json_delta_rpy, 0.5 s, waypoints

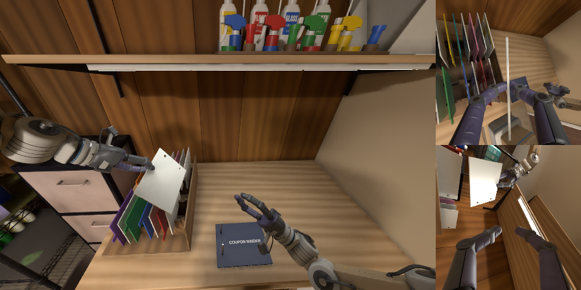R 396 -86 1124, 40 75 52, -50 -30 81, 24, tips 0 -21 146, 0 20 147. L 458 202 1198, 44 -56 -70, -23 -83 51, 0, tips 0 7 145, 0 -7 146. Base. Head -2 32. Camera 105 -1 1502, 85 -3 -53, -3 -100 0

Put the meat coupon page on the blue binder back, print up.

{"right": {"position": {"x": -0.1, "y": -0.1, "z": 0.0}, "rotation": {"roll": 0.1, "pitch": 0.0, "yaw": 0.0}, "thumb": {"thumb_x": 0.0, "thumb_y": 0.1, "thumb_z": 0.2}, "index": {"index_x": 0.0, "index_y": 0.1, "index_z": 0.1}}, "left": {"position": {"x": -37.3, "y": -99.7, "z": -4.0}, "rotation": {"roll": -32.2, "pitch": -11.6, "yaw": -8.9}, "thumb": {"thumb_x": 0.0, "thumb_y": -26.6, "thumb_z": -16.8}, "index": {"index_x": 0.0, "index_y": 39.0, "index_z": -28.9}}, "base": {"forward": 0.1, "left": 0.1, "turn_left": 0.0}, "head": {"pan": 0.1, "tilt": 0.1}}
